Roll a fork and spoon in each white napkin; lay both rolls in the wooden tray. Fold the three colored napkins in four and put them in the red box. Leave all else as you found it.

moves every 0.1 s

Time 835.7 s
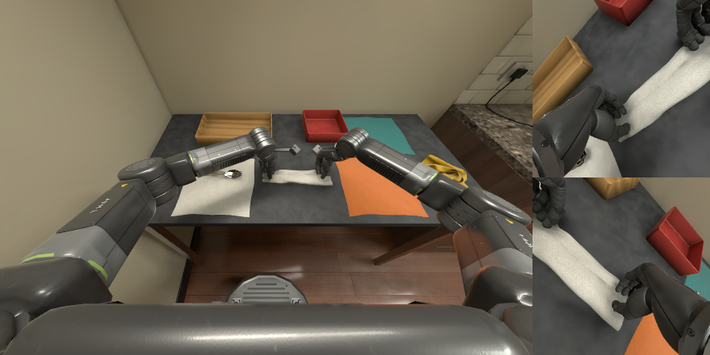C553 R558644362500597476482523596017t515531624i521562626m504563625r487563622l473565609e610585288 L506644362500597475483476404017t515469624i521438625m504437625r487437622l472435609e434585309 E500553

R499500505 L499499505
R499500505 L499500505
R500500505 L499500505
R499500505i500501501 L499500505
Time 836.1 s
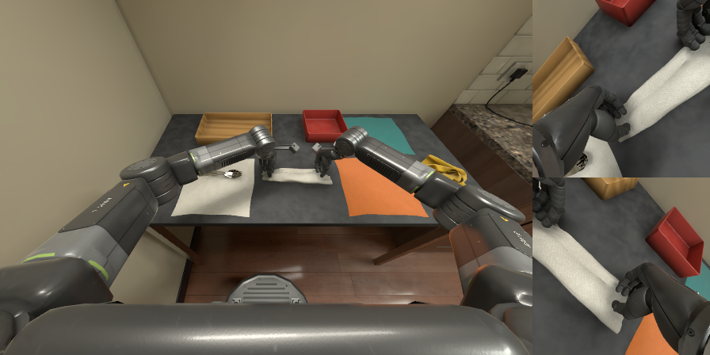C553 R558644365500597476482523596016t515531624i521562625m504562625r487563622l473565609e608586289 L506644365500597476483476404016t515469624i521438625m504438625r487437622l472435609e435584309 E500553

R499500505 L499500506i501500501
R499500505 L499500506m500499501
R499500504 L499500504i500499501m500498501
Ri500503501m500502501
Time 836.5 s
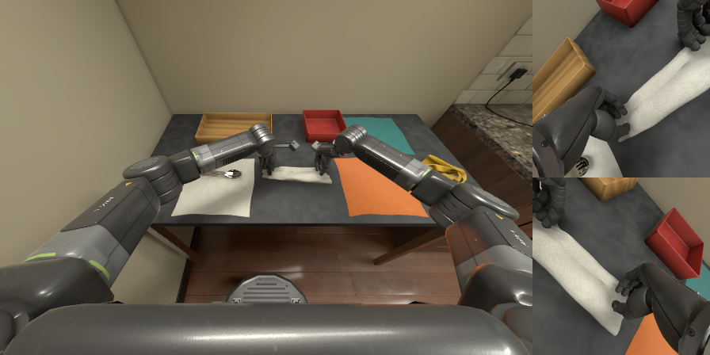C553 R558644367500597476482523596016t515531624i521561625m504562625r487563622l473565609e607586291 L506644367500597476483476404016t515469624i521439625m504438625r487437622l472435609e437584309 E500553

hold
Li500497500
Ri501504501
Rt500498500i501506501m499505501r500503500l500503500 Lt500503501i500494501m500494501r500497500l500497500
R500496499501500500500t500494500i501511500m499510501r500506500l500506500 L499496499501500500500t500506501i500490501m500490501r500494500l500494500
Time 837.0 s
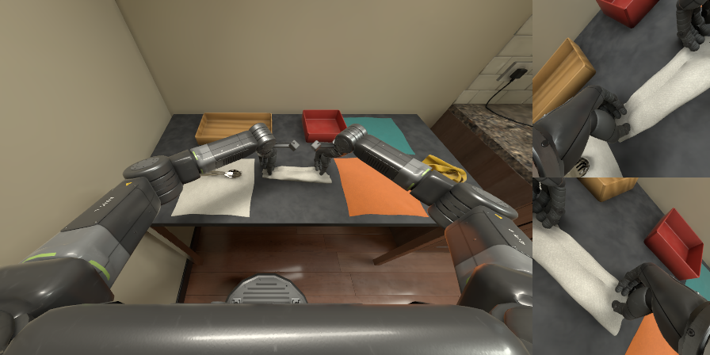C553 R558644368500597476482523596016t515531624i521561625m504562625r487563622l473565609e607586291 L506644367500597476483476404017t515469624i521438625m504438625r487437622l472435609e437584310 E500553

R500492498502500500500i500512500m500510501 L499492499503500500500t500505500i500489501m500489501
R500488497503500500500i500510500m500508500 L499489498504500500500m500492500
R499486496504500500500i499500500m500501499 L499486496504500500500i500500499m500499500
R499485495504500500500i500496500m500497499 L499486495504500500500i500503500m500503500
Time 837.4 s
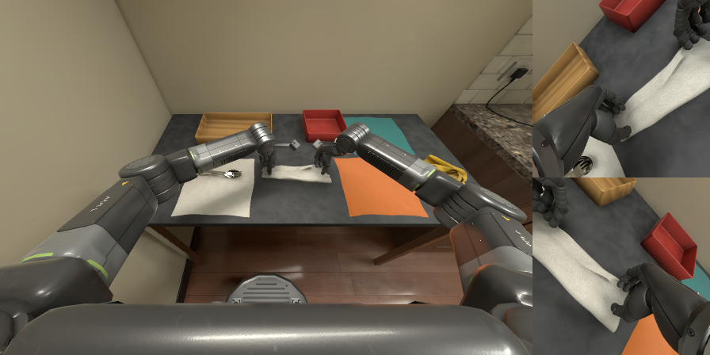C553 R558641367500598480482520596033t515525624i521574626m504573625r487569622l473571609e609585289 L506641367500598480483480403032t515475624i521427626m504427626r487431622l472429609e435583309 E500553

R500486493505500499500 L499486494505500500500i500504500m500504500
R500488491505500500500 L498488492505500500500i500502500
R500490488505500500500i500499500 L498490491505500500500
R501491486505500500500 L498492490505500500500
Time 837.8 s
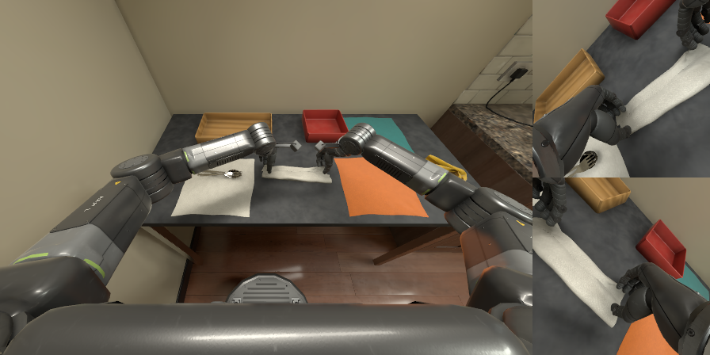C553 R558636364500599486482513598030t515525624i521569625m504569625r487569622l473571609e613584286 L506636365500599487483487402029t515475624i521431626m504431626r487431622l472429609e431583309 E500553

R501493485505500500500 L498494489505500500500
R501494486504500500500 L498495489504500500500
R500496487503500500500 L499496491503500500500
R499498491502500500500 L499497494502500500500
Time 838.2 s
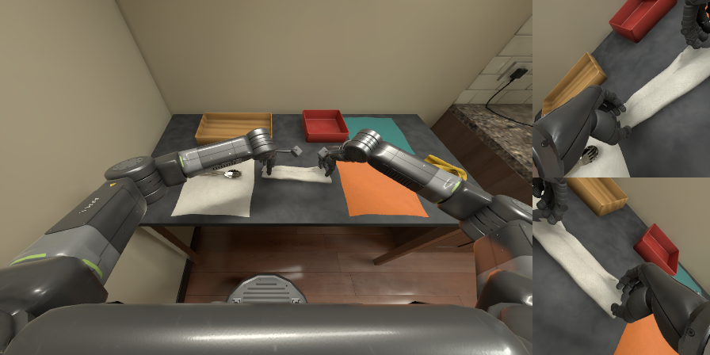C553 R559634359500600492482508598030t515525624i521569625m504569625r487569622l473571609e617583281 L505634361500600492483492402029t515475624i521431626m504431626r487431622l472429609e428583308 E500553

hold
hold
hold
hold
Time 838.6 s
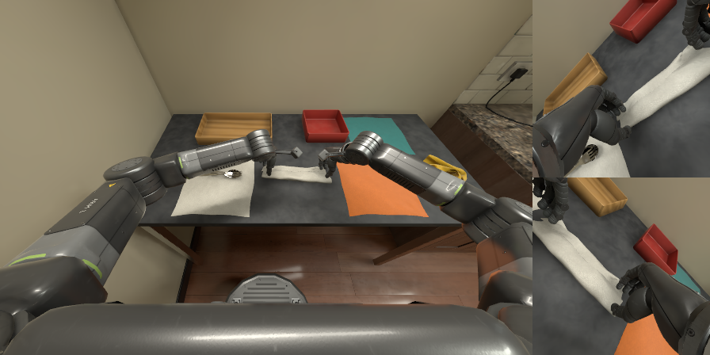C553 R559635359500600493482507598030t515525624i521569625m504569625r487569622l473571609e618583280 L505634361500600493483493402029t515475624i521431626m504431626r487431622l472429609e428583308 E500553

R501501498501500500500 L498501499501500500500t500498500i500503500m500503500r500503500l500503500
R502503498503500500500 L497504500503500500500t501492498i500505499m500503499
R503506497504500500500 L496507500504500500500t500498500i500503500m500503500
R503507497505500500500 L496508500505500500500t501493498i500504499m500503499
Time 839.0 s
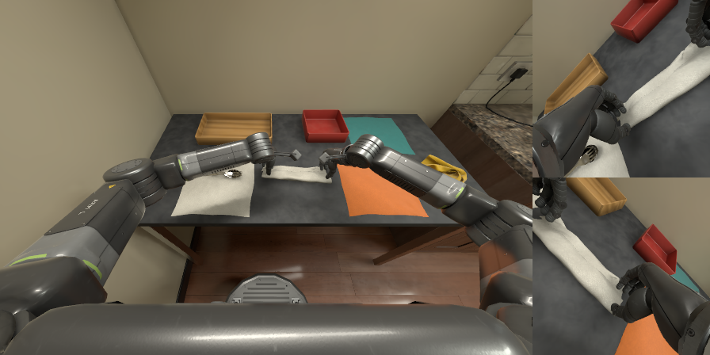C553 R560636358500600496482504598030t515525624i521569625m504569625r487569622l473571609e619584279 L505636361500600496483496401021t515470623i521435625m504434625r487434622l472432609e427584307 E500553

R503508497506500500500 L496508500506501500500t501485496i500509498m500505499e495503497
R503509497506500500500 L496508500506501500500t500502501i500499500m500499500
R503507498505500500500 L496507500505500499500m500498501
R502506498504500499500 L496506500504499499500
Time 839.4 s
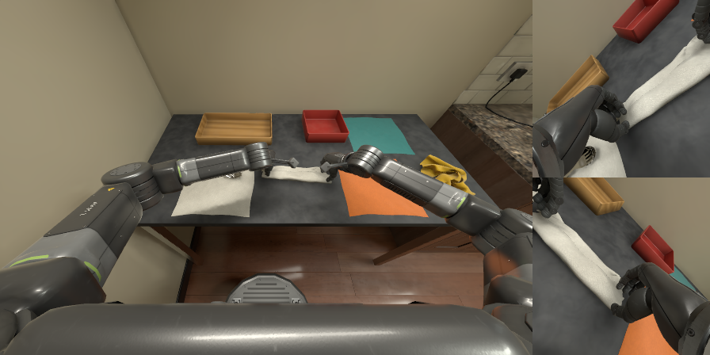C553 R561640358500600503482497598030t515525624i521569625m504569625r487569622l473571609e620586275 L504640362500600503483503402017t515468624i521436625m504435625r487434622l472432609e425586306 E500553

L497503500t500504501
R499500498 L498500499501500500500
L499499499
hold
R499499499
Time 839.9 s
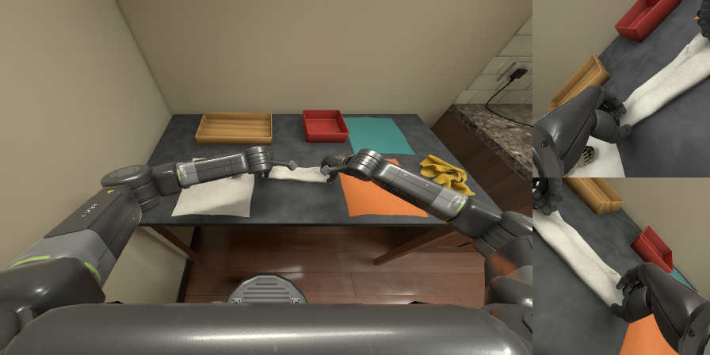C553 R562641358500600505482495598030t515525624i521569625m504569625r487569622l473571609e621586274 L503641362500600505483505402022t515472625i521435625m504434626r487434622l472432609e425587305 E500553

R499500499 L500500499
R499502499 L499502499
R499504499 L499504499
R499504499 L499505499
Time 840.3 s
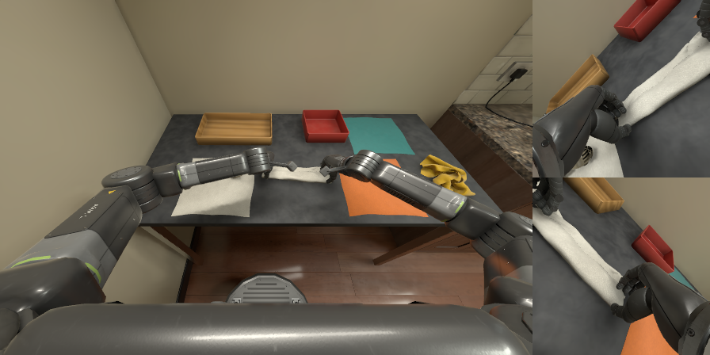C553 R562642358500600505482495598030t515525624i521569625m504569625r487569622l473571609e620586274 L503642362500600505483505402022t515472625i521435625m504434626r487434622l472432609e425588305 E500553

R499504500 L499505499
R500505500 L499505499
R500504499 L499503499
hold
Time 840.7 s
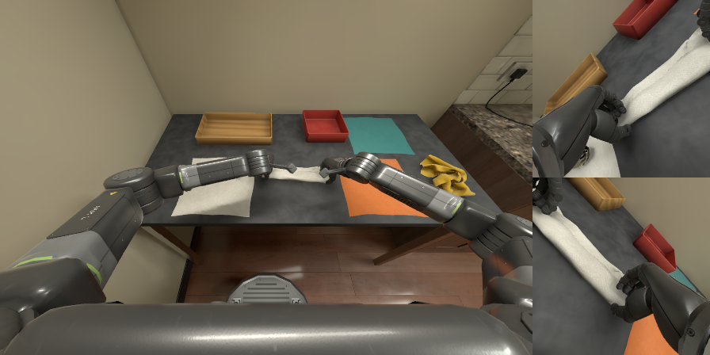C553 R562644358500600505482495598030t515525624i521569625m504569625r487569622l473571609e620587274 L503644362500600505483505402022t515472625i521435625m504434626r487434622l472432609e425589305 E500553

hold
hold
R499499499 L499500499
R499500499 L499501499
R499502499 L499502499
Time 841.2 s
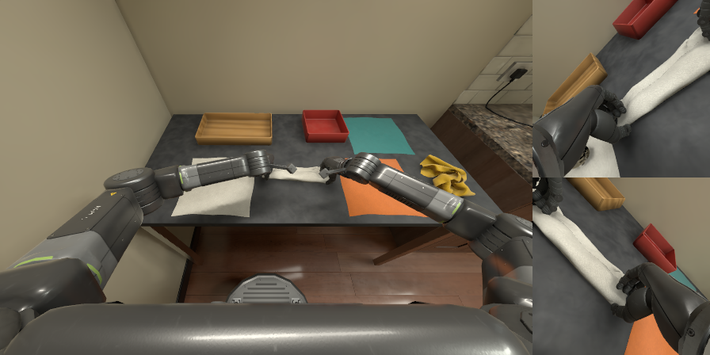C553 R562644358500600505482495598030t515525624i521569625m504569625r487569622l473571609e620587274 L503644362500600505483505402022t515472625i521435625m504434626r487434622l472432609e425589305 E500553

R499502500 L500502499
R499502500 L499502499
R499502499 L499502499
L499503499
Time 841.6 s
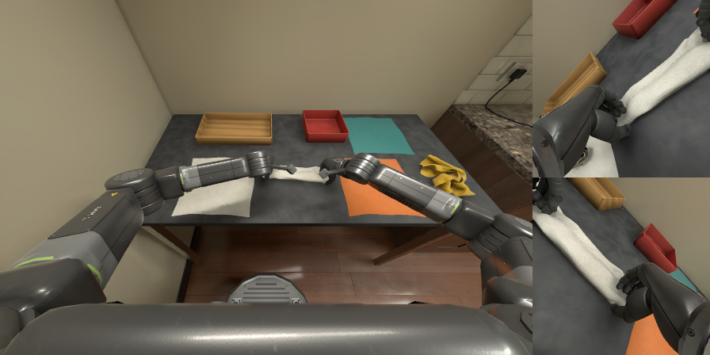C553 R562645358500600505482495598030t515524624i521569625m504569625r487569622l473571609e620588275 L503645362500600506483506402022t515472625i521435625m504434626r487434622l472432609e425589305 E500553

hold
hold
Lt500501500i500499501
hold
hold
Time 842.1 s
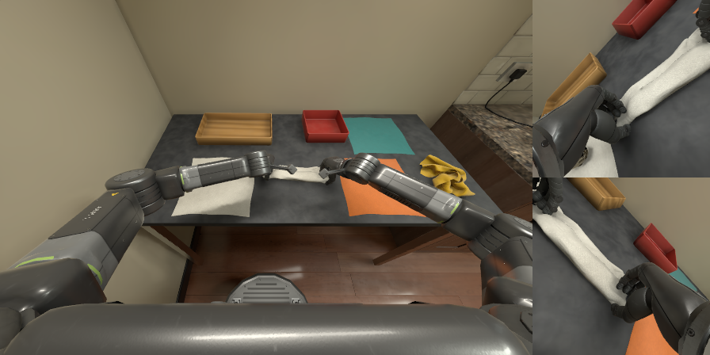C553 R562645358500600505482495598030t515525624i521569625m504569625r487569622l473571609e620588275 L503645362500600506483506402023t515472624i521434626m504434625r487434622l472432609e426589305 E500553

hold
Rt500504500i500495500m500496500r500495500l500495500 Lt500495500i500507500m500505500r500505500l500505500
hold
Rt500505500i500494500m500496500r500495500l500495500 L498502500i500508499m500506500r500505500l500505500
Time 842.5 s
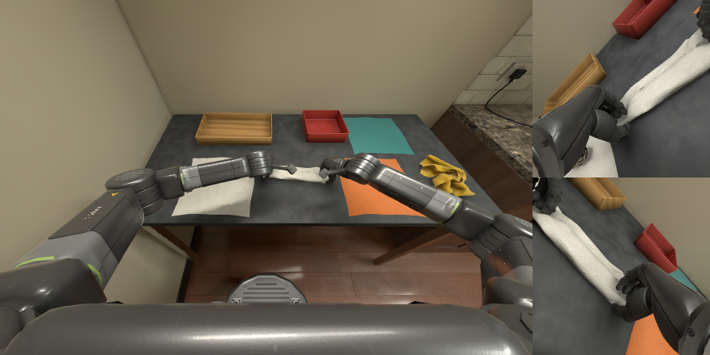C553 R562645358500600505482495598026t515526624i521566626m504566625r487565622l472567610e620588275 L503645363500600506483506402016t515469625i521439626m504438626r487438622l472436609e426589305 E500553

Rt500505500i500494500m500496500r500495500l500494500 Lt500495500i500508499m500505500r500505500l501505500
Rt500505500i500494500m500496500r500495500l500494500 Lt500495500i500507500m500505500r500505500l501505500
Rt500505500i500494500m500496501r500495500l500494500 L498503499t500495500i500506500m500505500r500506500l500505500
Rt500506500i500493500m500496501r500495500l500494500 L498503499t500494500i500507499m500505500r500506500l500505500
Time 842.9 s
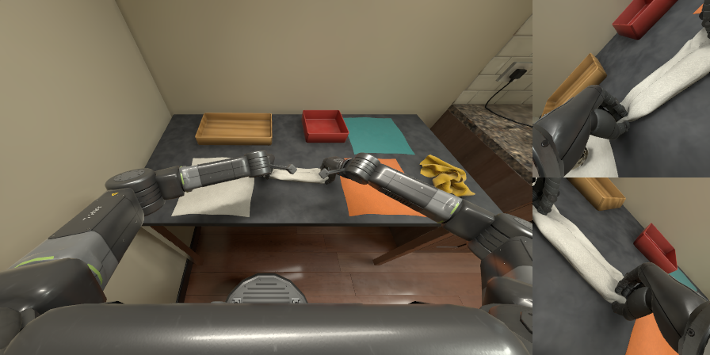C553 R562645358500600505482495598016t515529625i521559626m504562625r487559622l472560610e620588275 L503645363500600506483506402006t515465625i521445626m504444626r487444622l473442609e426589305 E500553

Rt500506500i500493500m500495500r500495500l500494500 Lt500494500i500508498m500505500r500506500l500505500
Rt500507499i500492499m500494499r500495500l500494500 Lt500492499m500505500r500506500l500505500
R500502500500500500500t500507499i499492498m500494499r500495500l500494500 L498503499t500497499i500503499m500506500r500505500l500506500
Rt500508499i499492498m500495500r500495500l501494499 Lm500504499
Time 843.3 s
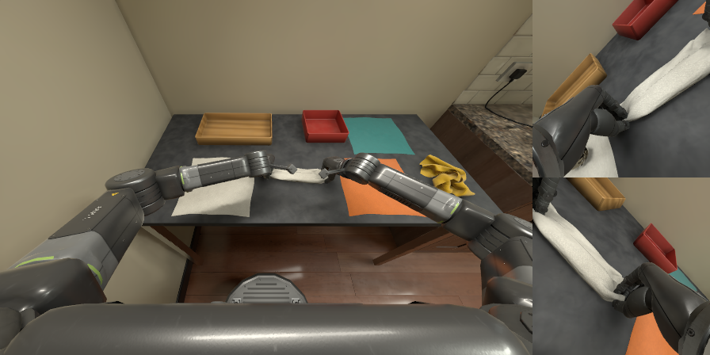C553 R561645358500600505482495598007t515533625i522554626m504555625r487553622l472553610e620588275 L504645363500600506483506402001t514465626i521449626m504449626r487451622l472448610e426589305 E500553

Rt500503499i499497499m500495500r500495500 Lt502481494i499510497m500504498
Rm500495500r500496500 Lt504467487i498516493m501506496
R500502499m500494500 Lt506458480i497521490m501509495
Rt501512497i500494498m501499499
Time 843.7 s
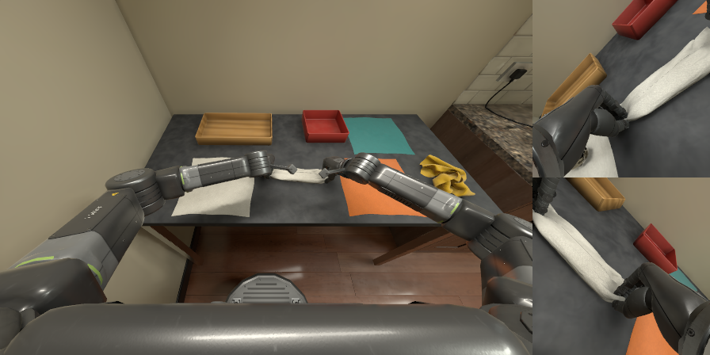C553 R562645359500600506482494598004t515532625i521551626m504550626r487548622l473549609e620588275 L504645363500600506483506402000t514463625i521449626m504449625r487453622l472451609e426589305 E500553

Rt503526492i499487495m501497497 L497502499
Rt504538484i498481491m501494495
R500503499t505539481i497480490m501492495
Rt505538481
